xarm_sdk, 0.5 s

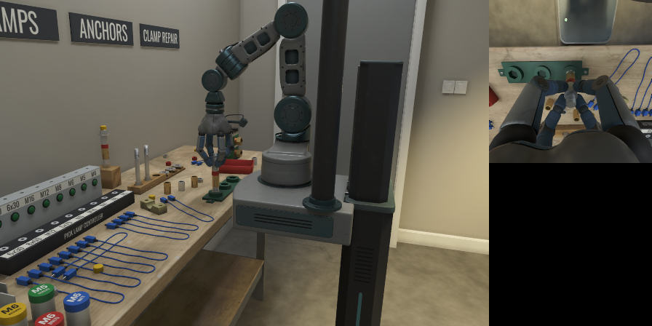R 325 -133 127, 0 0 -100, 72 70 0, 18, tips 0 -19 157, 20 0 157, 0 19 157, -18 0 157. Base. Camera -146 1024 452, 29 -92 -26, -95 -31 1
arm.set_servo_cartesian([324.6, -133.5, 127.2, 179.9, -0.1, 134.3])
arm.set_gripper_position(96)
arm.move_thumb(0.0, -18.7, 157.2)
arm.move_index(19.6, 0.0, 157.0)
arm.move_middle(0.0, 18.5, 157.4)
arm.move_ring(-17.7, 0.0, 157.2)
base.move(0.0, 0.0, 0.0)

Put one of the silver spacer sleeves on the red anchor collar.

arm.set_servo_cartesian([324.7, -133.8, 123.6, 179.8, 0.1, 134.3])
arm.set_gripper_position(218)
arm.move_thumb(0.0, -30.4, 157.7)
arm.move_index(30.4, 0.0, 157.4)
arm.move_middle(0.0, 30.8, 157.8)
arm.move_ring(-30.0, 0.0, 157.5)
